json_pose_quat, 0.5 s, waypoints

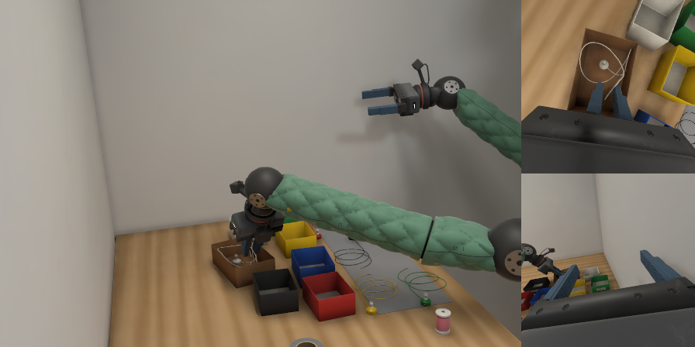R 770 -167 324, 91 41 -7, 42 -90 15, 110. L 924 259 64, 38 -30 -87, -61 -79 1, 18. Camera 299 1381 678, 44 -84 -32, -89 -44 -6
{"right": {"position": [0.770, -0.167, 0.324], "rotation": [0.092, -0.702, -0.209, -0.675], "gripper": 0.110}, "left": {"position": [0.924, 0.259, 0.064], "rotation": [0.084, 0.916, -0.314, 0.237], "gripper": 0.018}}

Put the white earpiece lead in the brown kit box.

{"right": {"position": [0.770, -0.166, 0.323], "rotation": [0.092, -0.701, -0.209, -0.675]}, "left": {"position": [0.988, 0.247, 0.092], "rotation": [0.064, 0.927, -0.320, 0.187], "gripper": 0.003}}
